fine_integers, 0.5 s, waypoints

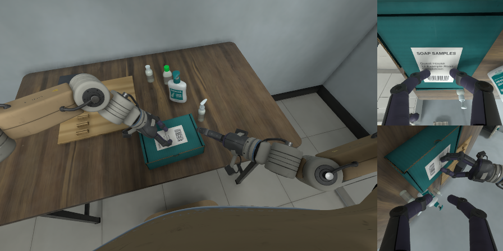R 345 -135 154, 72 56 -41, -3 62 79, 27, tips 0 -22 146, 0 21 147. L 408 -19 81, 5 -47 -88, 99 10 0, 36, tips 0 26 146, 0 -26 146. Base. Head -14 57. Camera 86 -18 632, 52 -13 -84, -25 -97 0
34507,-13512,15416,4143,21322,10511,2731,0,-2242,14594,0,2149,14671,40779,-1857,8059,18364,20341,-4575,3554,0,2594,14556,0,-2621,14632,0,0,0,-2478,9993

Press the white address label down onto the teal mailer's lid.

34557,-13542,15356,4144,21324,10511,2761,0,-2203,14609,0,2160,14665,40926,-4350,8926,18395,20362,-4613,3670,0,2680,14609,0,-2665,14708,2,-3,0,-2475,9993
